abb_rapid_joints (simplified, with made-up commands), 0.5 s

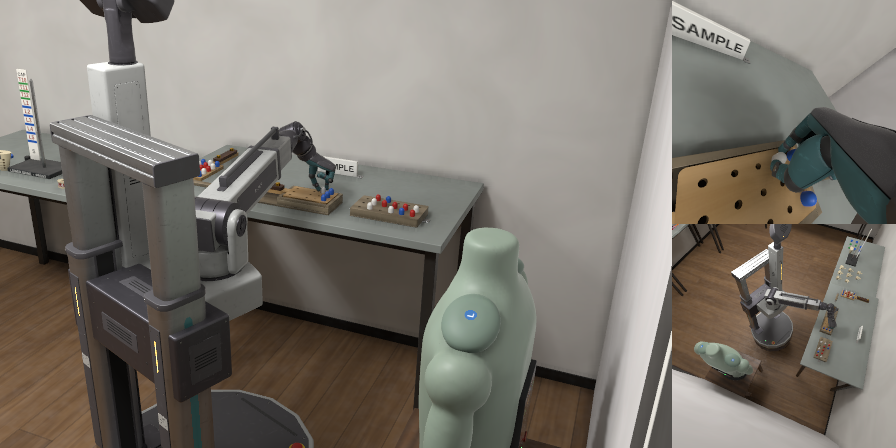R joints -25 97 92 -28 -73 52, 672 206 837, 0 0 -100, 91 -42 0, 0, tips 17 35 121, 16 63 122, 7 32 69, -8 29 65, -18 31 56. Torso joints 465. Base. Camera -931 -1347 1673, 67 62 -40, 69 -73 2
MoveAbsJ [-24.7,97.3,91.6,-28.4,-73.1,51.9], v10, fine, tool0;
g_MoveTo 0.0;
Set_thumb [16.8,35.4,121.3];
Set_index [15.9,63.5,122.5];
Set_middle [6.7,32.4,69.5];
Set_ring [-8.2,28.8,64.5];
Set_little [-17.6,31.2,55.9];
Set_torso [465.1];
Set_base [0.0,0.0,0.0];

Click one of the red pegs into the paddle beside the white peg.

MoveAbsJ [-17.4,99.9,110.2,-24.9,-72.2,43.9], v200, fine, tool0;
g_MoveTo 8.8;
Set_thumb [15.9,27.7,121.5];
Set_index [15.5,68.0,123.0];
Set_middle [6.8,33.9,79.3];
Set_ring [-7.9,29.8,70.4];
Set_little [-17.5,31.2,63.2];
Set_base [0.1,0.0,0.0];
